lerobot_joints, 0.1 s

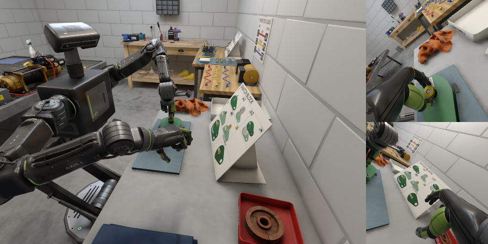R joints 84 75 -68 101 116 -46 -27, 521 -276 183, 32 31 -89, 62 65 45, 70, tips 15 5 125, 24 89 125, 6 89 125, -10 40 66, -21 39 59. L joints 123 12 -123 98 115 -100 171, 417 127 78, 0 0 -100, 17 -98 0, 28, tips 15 -25 125, 24 -67 126, 7 -69 126, -10 -40 66, -21 -39 60. Torso joints 276. Base. Camera 609 -769 575, -12 86 -50, 99 15 2
{"right_j1.pos": 84.0, "right_j2.pos": 74.7, "right_j3.pos": -68.4, "right_j4.pos": 101.0, "right_j5.pos": 115.8, "right_j6.pos": -46.0, "right_j7.pos": -27.3, "right_grip.pos": 72, "right_thumb_x.pos": 15.2, "right_thumb_y.pos": 4.6, "right_thumb_z.pos": 124.7, "right_index_x.pos": 23.9, "right_index_y.pos": 88.9, "right_index_z.pos": 125.5, "right_middle_x.pos": 6.0, "right_middle_y.pos": 89.4, "right_middle_z.pos": 125.1, "right_ring_x.pos": -9.8, "right_ring_y.pos": 40.4, "right_ring_z.pos": 65.8, "right_little_x.pos": -21.5, "right_little_y.pos": 39.0, "right_little_z.pos": 59.4, "left_j1.pos": 122.5, "left_j2.pos": 11.6, "left_j3.pos": -123.2, "left_j4.pos": 98.5, "left_j5.pos": 115.1, "left_j6.pos": -100.3, "left_j7.pos": 170.6, "left_grip.pos": 29, "left_thumb_x.pos": 15.1, "left_thumb_y.pos": -25.3, "left_thumb_z.pos": 124.9, "left_index_x.pos": 23.9, "left_index_y.pos": -67.2, "left_index_z.pos": 126.0, "left_middle_x.pos": 6.6, "left_middle_y.pos": -68.5, "left_middle_z.pos": 126.1, "left_ring_x.pos": -9.9, "left_ring_y.pos": -40.0, "left_ring_z.pos": 66.2, "left_little_x.pos": -21.1, "left_little_y.pos": -39.1, "left_little_z.pos": 59.6, "t1.pos": 276.1, "forward.pos": 0.0, "left.pos": 0.0, "turn_left.pos": 0.0}

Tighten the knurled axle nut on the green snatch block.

{"right_j1.pos": 84.0, "right_j2.pos": 74.8, "right_j3.pos": -68.4, "right_j4.pos": 101.0, "right_j5.pos": 115.8, "right_j6.pos": -46.0, "right_j7.pos": -27.3, "right_grip.pos": 73, "right_thumb_x.pos": 15.3, "right_thumb_y.pos": 4.3, "right_thumb_z.pos": 124.6, "right_index_x.pos": 23.9, "right_index_y.pos": 89.1, "right_index_z.pos": 125.5, "right_middle_x.pos": 5.9, "right_middle_y.pos": 89.6, "right_middle_z.pos": 125.1, "right_ring_x.pos": -9.9, "right_ring_y.pos": 40.2, "right_ring_z.pos": 65.7, "right_little_x.pos": -21.5, "right_little_y.pos": 39.1, "right_little_z.pos": 59.5, "left_j1.pos": 122.5, "left_j2.pos": 11.5, "left_j3.pos": -123.2, "left_j4.pos": 98.7, "left_j5.pos": 114.5, "left_j6.pos": -100.1, "left_j7.pos": 170.0, "left_grip.pos": 11, "left_thumb_x.pos": 17.1, "left_thumb_y.pos": -50.3, "left_thumb_z.pos": 115.9, "left_index_x.pos": 21.8, "left_index_y.pos": -57.2, "left_index_z.pos": 122.0, "left_middle_x.pos": 5.6, "left_middle_y.pos": -58.5, "left_middle_z.pos": 121.1, "left_ring_x.pos": -9.9, "left_ring_y.pos": -39.7, "left_ring_z.pos": 63.3, "left_little_x.pos": -21.0, "left_little_y.pos": -39.0, "left_little_z.pos": 56.8, "t1.pos": 276.1, "forward.pos": 0.0, "left.pos": 0.0, "turn_left.pos": 0.0}
